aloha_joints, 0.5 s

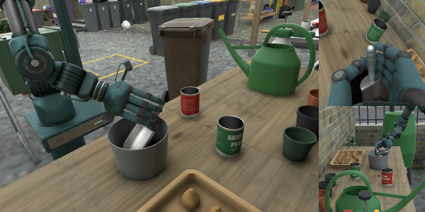R joints 13 25 136 -52 -17 5, 555 133 968, 62 63 -47, 78 -47 41, 14, tips 0 -19 144, 35 12 147, 12 14 147, -12 13 147, -35 11 146. Camera 966 -201 1278, -66 57 -48, 68 73 -7
[0.230, 0.444, 2.368, -0.902, -0.293, 0.085, 0.11, 0.000, -0.019, 0.144, 0.035, 0.012, 0.147, 0.012, 0.014, 0.147, -0.012, 0.013, 0.147, -0.035, 0.011, 0.146]

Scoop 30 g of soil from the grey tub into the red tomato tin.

[-0.047, 0.275, 2.295, -0.412, -0.171, 0.296, 0.00, 0.000, 0.007, 0.132, 0.035, 0.002, 0.143, 0.012, -0.002, 0.140, -0.012, 0.002, 0.143, -0.035, 0.002, 0.143]
